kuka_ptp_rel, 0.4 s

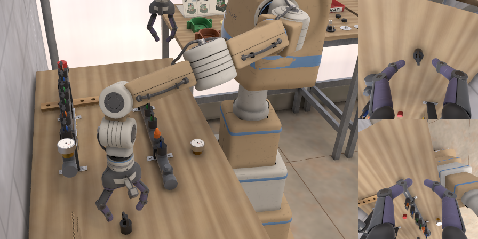R joints 120 43 -114 135 -73 14 14, 291 -268 182, 0 0 -100, -97 25 0, 24, tips 0 -21 146, 0 20 147. L joints 97 44 -127 57 -64 21 -52, 449 494 69, 1 -1 -100, 93 36 0, 59, tips 0 38 146, 0 -37 147. Torso joints 568. Base. Camera 409 1249 840, -10 -82 -56, -99 12 1

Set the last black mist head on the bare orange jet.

L: PTP_REL {A1 -5.04, A2 -2.31, A3 -0.20, A4 -4.22, A5 3.31, A6 0.43, A7 -0.01}
L: GRIP(44.8)
L: SET_thumb({thumb_x 0.0, thumb_y -9.2, thumb_z 0.1})
L: SET_index({index_x 0.0, index_y 8.0, index_z -0.3})
